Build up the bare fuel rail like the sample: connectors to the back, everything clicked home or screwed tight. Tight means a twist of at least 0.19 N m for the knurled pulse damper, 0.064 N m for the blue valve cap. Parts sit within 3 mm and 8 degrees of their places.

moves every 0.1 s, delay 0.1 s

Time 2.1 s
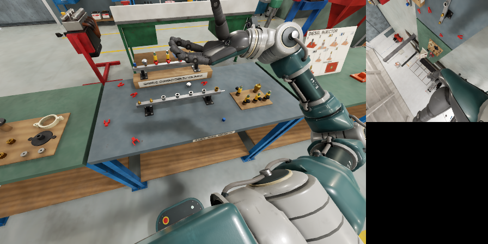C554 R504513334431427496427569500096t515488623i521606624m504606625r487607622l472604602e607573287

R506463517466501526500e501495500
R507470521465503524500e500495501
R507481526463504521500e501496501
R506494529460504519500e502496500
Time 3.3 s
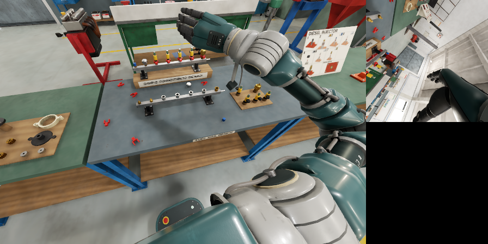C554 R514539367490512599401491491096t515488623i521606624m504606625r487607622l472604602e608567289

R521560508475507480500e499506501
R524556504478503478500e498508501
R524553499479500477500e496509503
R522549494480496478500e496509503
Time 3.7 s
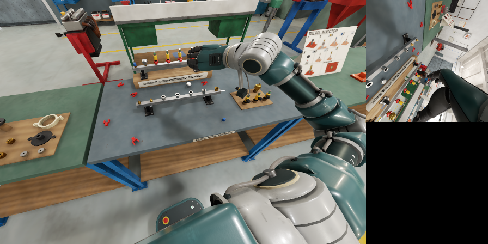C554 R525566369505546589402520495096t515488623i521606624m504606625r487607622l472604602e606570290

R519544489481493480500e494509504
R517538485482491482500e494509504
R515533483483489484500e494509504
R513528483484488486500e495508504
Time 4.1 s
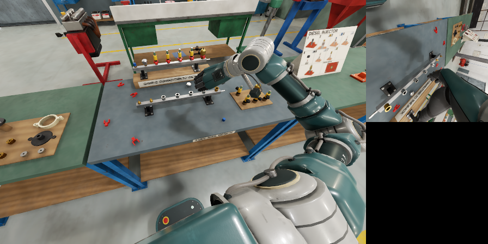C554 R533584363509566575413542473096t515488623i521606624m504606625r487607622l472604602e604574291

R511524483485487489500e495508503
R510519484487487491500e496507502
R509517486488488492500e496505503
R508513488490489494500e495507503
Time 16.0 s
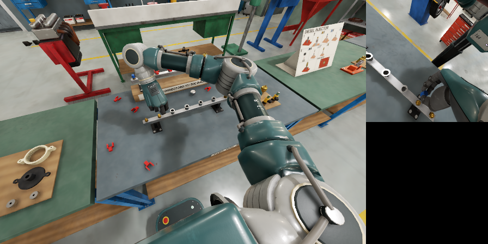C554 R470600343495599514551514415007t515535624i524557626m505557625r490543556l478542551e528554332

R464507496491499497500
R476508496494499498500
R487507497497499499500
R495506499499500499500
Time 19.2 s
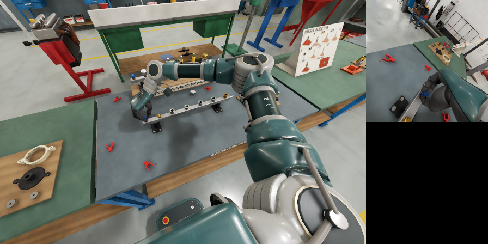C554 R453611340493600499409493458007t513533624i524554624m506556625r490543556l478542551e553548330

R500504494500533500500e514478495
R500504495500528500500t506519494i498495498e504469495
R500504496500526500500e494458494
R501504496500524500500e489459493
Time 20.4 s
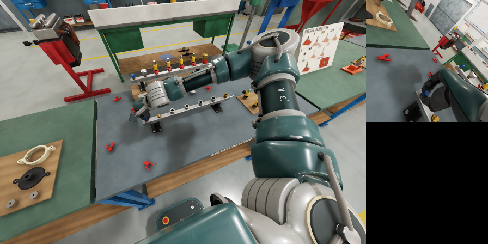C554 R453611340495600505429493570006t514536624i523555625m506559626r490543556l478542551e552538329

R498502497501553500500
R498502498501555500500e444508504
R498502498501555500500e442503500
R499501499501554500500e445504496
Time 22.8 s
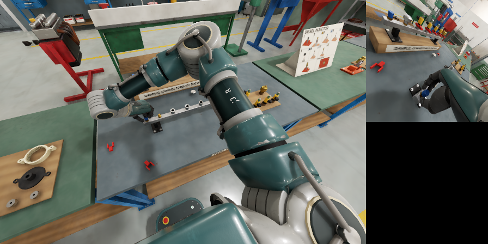C554 R454612340504600505547494588024t516528624i524566625m505567625r490543559l478541554e514531327

R502500497499443500500r500498504l501498504e549485506
R501500497498442500500r500500503e554489504
R500500497498442500500r500500502l500500502
R500500498498442500500r500500502e555496499
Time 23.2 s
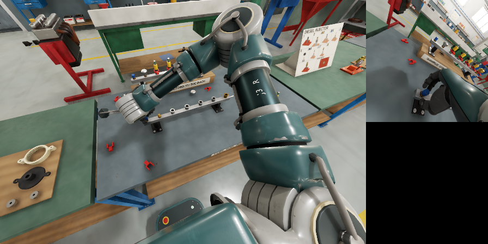C554 R454612339499600505463495593025t515527624i524567625m506567625r490541564l479539558e536526328

R501500498498444500500
R500499499499457500500r500500501e527490494
R500499500499474501500r500499501
R499499500499483500500
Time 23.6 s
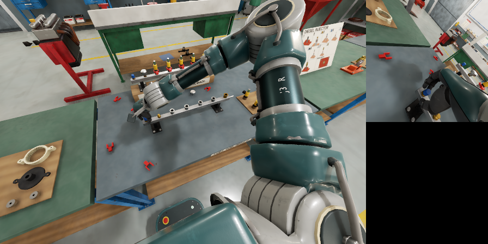C554 R454612339497600503415496552025t515526624i524567625m506567625r490541565l478539559e547522326

R500499500499486500500
R500500499499486500500
R501500499500485500500
R500499500500485500500e491486495
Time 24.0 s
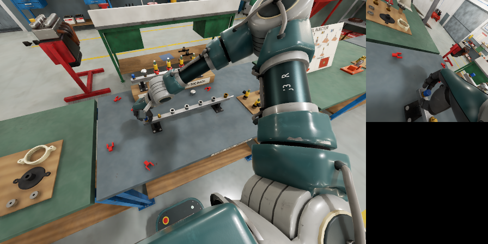C554 R454612339497600501405497532025t515526624i524567625m506567625r490540566l478539559e546516324

R499499499500486500500e500502501
R498500498500483500500
R499501497500480500500e528549514
R500500498499479500500
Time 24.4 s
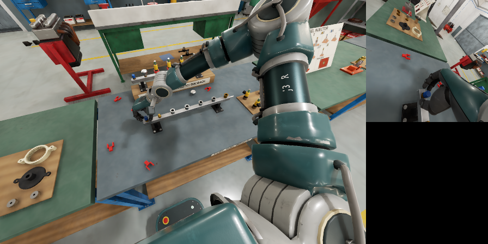C554 R454612339496600501400496508025t515526624i524567625m506567625r490540566l478539559e551525327

R500499498500479499500
R499499498500479500500
R498499498500475500500
R499499499500464499500
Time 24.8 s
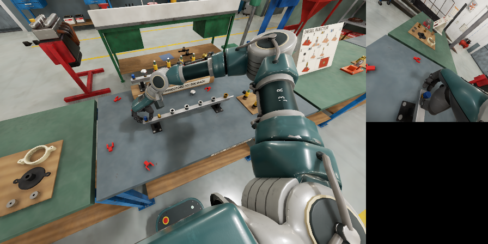C554 R454612339497600500403497475025t515526624i524567625m506567625r490540566l478539559e554540330

R499499499500455499500e473527507
R499500500500448499500
R499499500500444499500e449514504
R499499499500442499500
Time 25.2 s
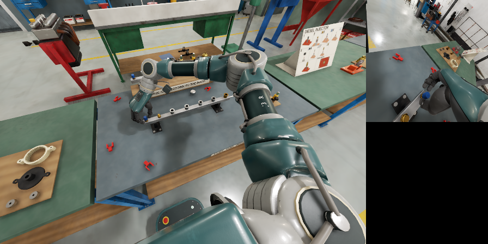C554 R454612339499600498445498417025t515526624i524567625m506567625r490540566l478539559e538550332

R498498499501442499500e439502496
R498499500502442499500
R499498500502443499500e446497490
R499499499501452498500
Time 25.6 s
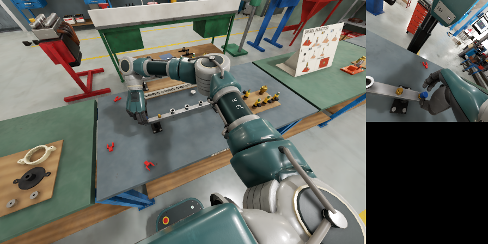C554 R454612339498600498527499404025t515526624i524567625m506567625r490540566l478539559e516550329

R500498500502465498500
R500499500502481499500
R500499500501493499500
R500500499
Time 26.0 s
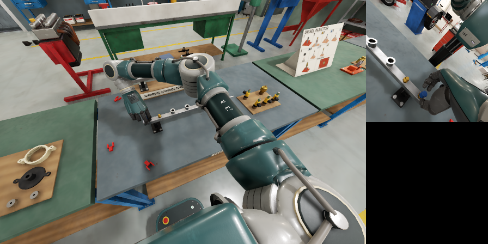C554 R454611339499600499557500418025t515526624i524567625m506567625r490540566l478539559e509550328

hold
Rt500502500i500498500m500498500
Rt500505500i500495500m500495500
R500500499501501500500m500495500
Rt500504500i500495500m500495500
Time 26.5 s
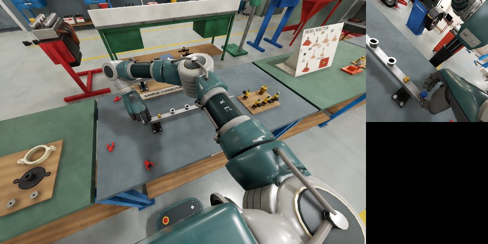C554 R454612339500600499557500418019t515530624i524563625m506564625r490540566l478539559e509550328

R499499498500502500500t500499500i500495500m500495500
R499499498i500495500m500495500
R500500498500501500500i500495500m500495500
R500500498500501500500i500495500m500495500
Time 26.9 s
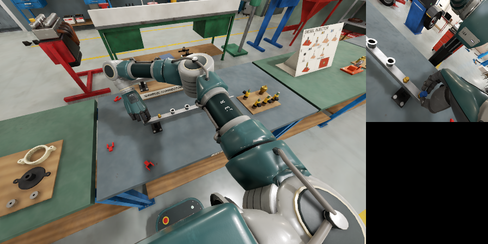C554 R454612339500600500555500417013t515529624i524558625m506557626r490540566l478539559e510550328

Ri499494500m500495500
R499500499500501500500t500504499i499498499m500499499
R499500499501502500500t501509498i498497498m500498498r500500499l501500499
Rt501512497i498495497m500496497r500500497l501500497
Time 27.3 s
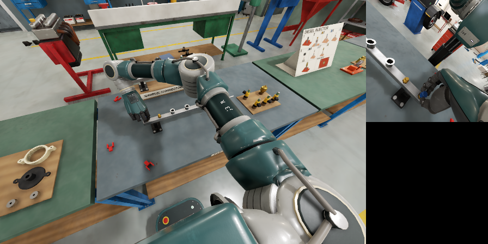C554 R454612339500600499554500416010t515530624i524555626m506554625r490540566l478539559e510550328

R499499498500502500500t501512497i498493497m500495497
R499499498500511500500t501512497i499492497m500494497r500500497l501500497
R499499498500522500500r500500497
R500499498501536501500m499495498l500501498
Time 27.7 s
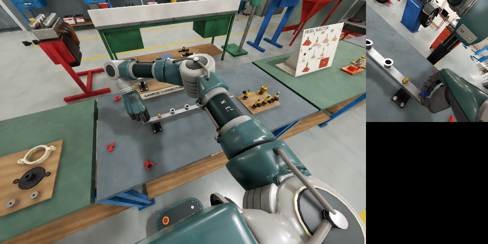C554 R454612339500600500543500410007t515532624i524555625m507553624r490540562l479539556e513551329

R500500497501547501500r500500497l500500498
R500500497500552501500
R499500497500554501500t503514496r500501497l500501498
R499500497500554500500t504517495i498493498m500495498l500501498
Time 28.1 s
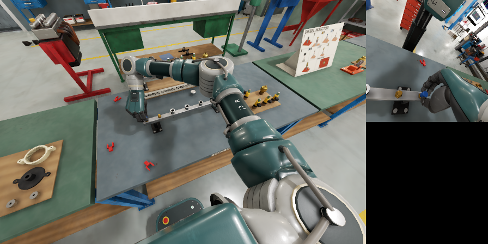C554 R454612339500600500475500403007t513531624i524554625m506552624r490540559l479539553e532554331

R499501497500554500500t504519494i498492497m500494497
R500501496500553501500r500501499l500501499
R500501496501551501500t505519494
R500502496500545500500r499501499l500501499
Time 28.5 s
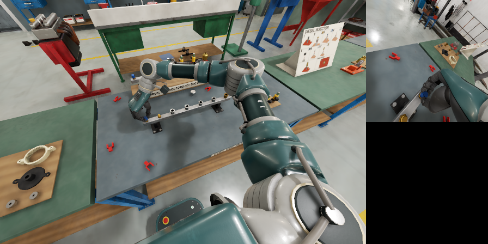C554 R453611340500600500413500450006t512532624i524553625m506553625r490541557l478541551e551552330

R500502496500537500500e502431493
R501502496501533500500e486418491
R502502497501533499500t508519494i498495498r500502499e481425487
R502502497500526499500
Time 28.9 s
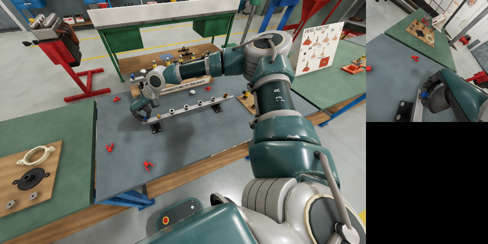C554 R453611340500600500400500503006t512532624i524553625m506554625r490542556l478542551e549525326

R502502497500521499500t508518494i498493497m500491496r500501500e476462488
R502502497501520499500e481473490
R502502496501519499500e494494498
R501502495500519499500e506514506
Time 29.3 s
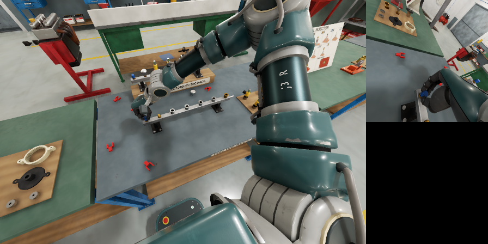C554 R453611341500600500406500534007t515533624i524555625m507554625r490543556l478542551e543514323

R500503495500528499500e512533513
R500502495501539499500t505517494i497490496m499492495e502534513
R500502496501547500500e483521509
R499501497501551500500t504516495i497488496m499490495e466509505
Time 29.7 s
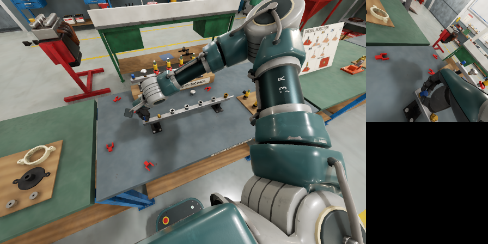C554 R453611340500600500433500574007t516534624i524556626m506554625r490543556l478542551e543525327

R499501497501553499500
R500500498501554499500e452504499
R500500498501554499500
R499500498501554499500e455510496
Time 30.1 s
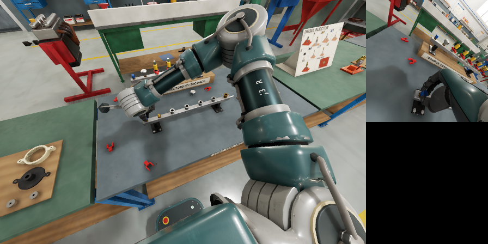C554 R454611340499600499505501600006t517533624i524556626m506553625r490543556l478542551e525527328

R499500498501553499500t502517494m499493496
R499499498501553499500e463516495
R499499499501548499500e469509493
R499499499501537499500
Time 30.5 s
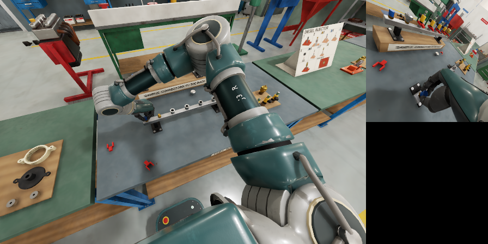C554 R454612340499600500575501566006t516533624i524556626m505552624r490543556l478542551e510532326

R499499499500524499500
hold
R500499499500502500500
R500499499501500500500
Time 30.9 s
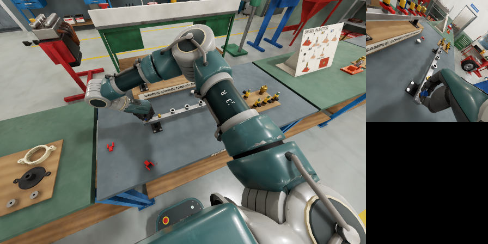C554 R454612340500600499591500542006t516533624i524556626m505552624r490543556l478542551e507534325

Rt502514495i498490496m500495498
Rt501511497i498492497m500497499
R500499499500499500500t501506498i499496498m500498499
R500499499500496500500t500501500i499500500m500500499
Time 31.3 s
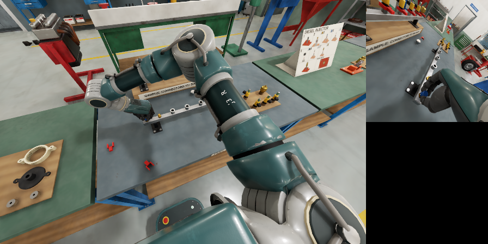C554 R454612340500600500591500542007t515532624i524555626m505553625r490543556l478542551e507534325

R499499499500493500500t500499500i500501500m500501500
R499499499500491500500t500499500i500501500m500502500
R500500499500485500500t500499500i500502500m500502500
R500500500500478499500t500498500i500502500m500503500
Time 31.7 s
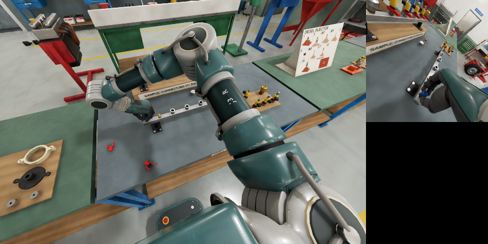C554 R454612340500600500585500552011t516531624i524558626m505555625r490543556l478542551e509533326

R499500500500467499500t500492500i500510500m500512500r500498503l500499503e514487501
R499500499499454500500t500492499r500497504
R499500498499445500500t500496500i500506499m501508500r500498506l501498506e540497509
R499500498499442500500t500501500l501499503
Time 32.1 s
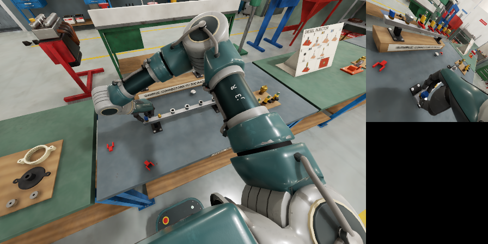C554 R454612340500600500543500590028t515523624i524567626m505566625r490541559l478541553e520528328

R499500498499442500500t500504501l500500503
R499500498499443500500r500500502l500500502e550497502
R498500497499444500500r500500502
R498500497499447500500r500500502e541500498
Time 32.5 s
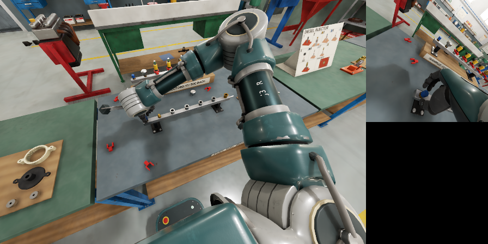C554 R453612340501600499460501591026t516526625i524567625m506567625r490540563l478540558e540528329

R499500498499452501500r500500502l501500501e530496496
R499500499499462501500
R499500499499470501500
R499500499499474501500l500499501
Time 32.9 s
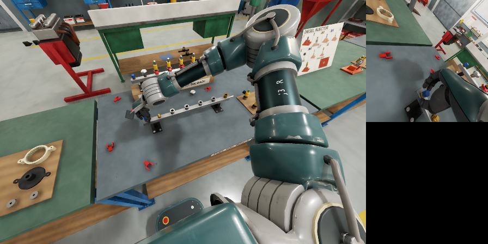C554 R453612340501600500412501548025t516527625i524567625m506567625r490540566l479540559e548526327

R499499499500475500500
R499499499500475500500e509516503
R499499498499474501500
R500500497499473501500
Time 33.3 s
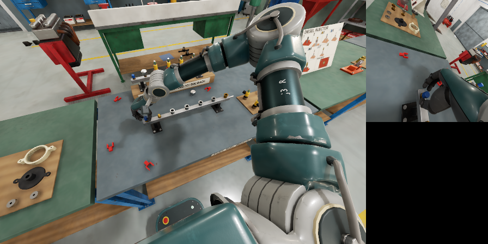C554 R453612340500600500401500513025t516527625i524567625m506567625r490540566l479539560e552531328

R499500497500472500500
R498500497500469500500
R498499498500461500500e485529506
R499499498500454500500
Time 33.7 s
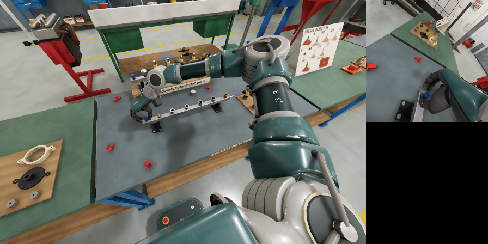C554 R453612340500600500405500469025t516527625i524567625m506567625r490540566l479539560e550544331

R500499498500448500500e463520505
R500500499500444500500
R499499499500442499500e444508500
R500499499500442499500
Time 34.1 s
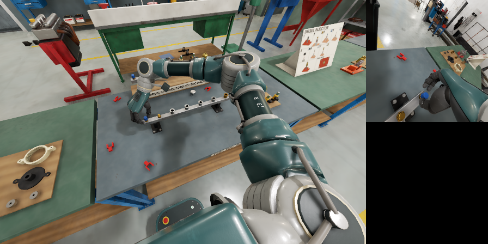C554 R453612339499600500454499411025t516527625i524567625m506567625r490540566l479539560e531551332

R500498499500442499500t499500499e443499492
R501499499501443498500
R501499500501452498500
R501500500501465498500e472497492
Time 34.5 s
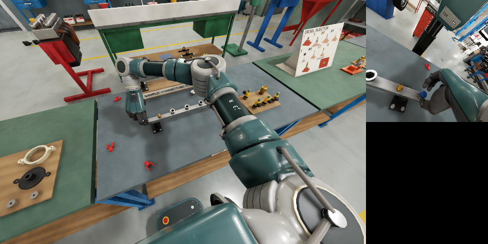C554 R454612339499600499536500407025t515527624i524567625m506567625r490540566l479539560e512551328

R501500500501481499500
R500499500501493499500
hold
hold
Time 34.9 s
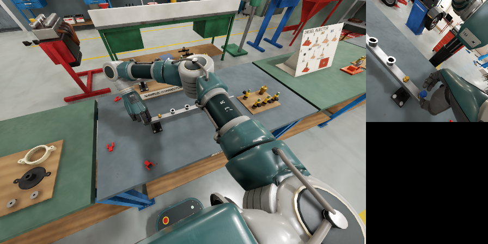C554 R454612339500600499558499418025t515527624i524567625m506567625r490540566l479539560e509550327

R500500499501501500500t500501500i500499500m500499500
Rt500504500i500496500m500496500
R500499498501501500500
R500499498500502500500t500503500i500496500m500496500
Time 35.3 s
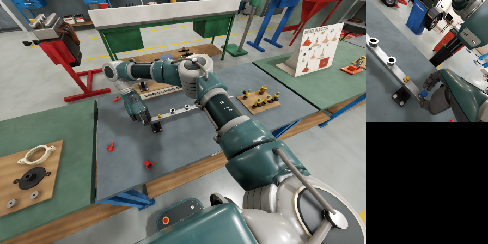C554 R454612339500600500557500418021t515529624i524565625m506565625r490540566l479539560e509550328

Rt500503500i500496500m500496500
R500500499500501500500t500498500i500496500m500496500
R499500498501501500500t500498500i500496500m500496500
Ri500495500m500496500
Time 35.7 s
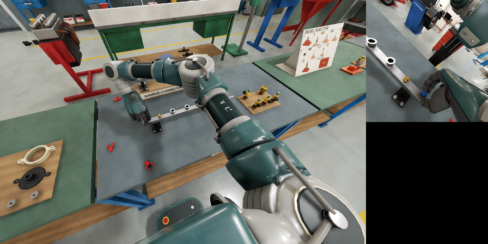C554 R454612339500600500555500417015t515529624i524560625m506560625r490540566l479539560e510550328

R500499499500502500500i500495500m500496500
R500499499i500495500m500496500
R500500499500501500500i499500500m500496500
R499500498500503500500m500495500
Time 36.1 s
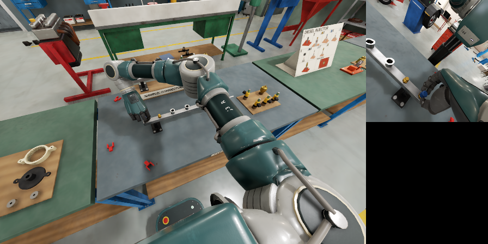C554 R454612339500600500554500416012t515528624i524556626m506555625r490540566l479539560e510551328

R499500498500512500500t501504500i499496499m500500499
R499500499501523500500t501510498i499493498m500498498r500500498l500501498e513502504
R500500499501537500500t501515496i499490497m499495497r500500497l501500497
R499500498500548501500t502517494i498489495m499493496r500500497l501501497e537502509
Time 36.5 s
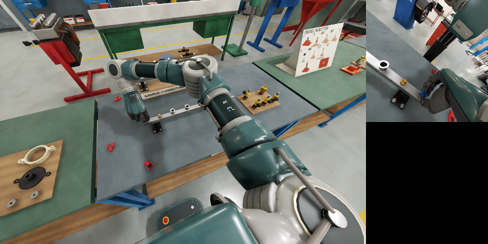C554 R454612339500600501531500405008t514531624i524556626m506553624r490540565l478539558e516551330

R499500497500553501500i497489496r500500497l501501497
R499500497500554501500t504518494i497489496m500494497r500500497e551500506
R500500497500554501500m500494498r500500497l500500498
R500501496500554500500t505519494r500500497l500500498e549492499
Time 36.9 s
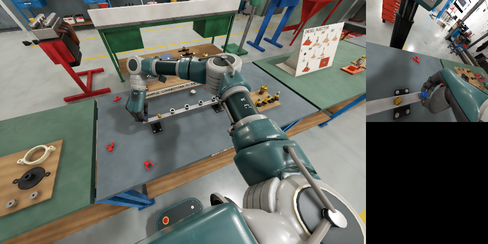C554 R453612340500600500454500411006t513531624i524553625m506551624r490540561l479540555e537550332

R500501496500553500500e545486496
R501502496501551500500t507519494i497491497r500501498l500501498e537478494
R501502496500544500500e524475494
R501502495500536500500e509467494
